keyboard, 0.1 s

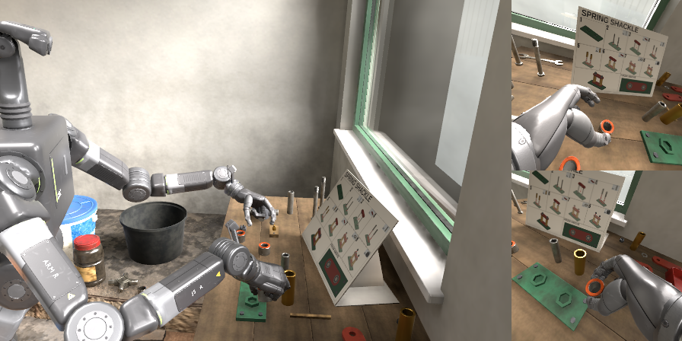R 43 639 898, -6 90 43, 98 -2 17, 33, tips 15 21 124, 24 68 125, 6 71 124, -10 42 56, -22 42 51. L 35 640 1297, 22 63 -74, -96 0 -29, 66, tips 15 -7 125, 24 -87 126, 6 -88 126, -10 -40 66, -22 -39 60. Base. Camera 739, 1 33 94, 100 -3 0

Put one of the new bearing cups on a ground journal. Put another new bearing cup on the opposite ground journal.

R> x14 L> f4 s2
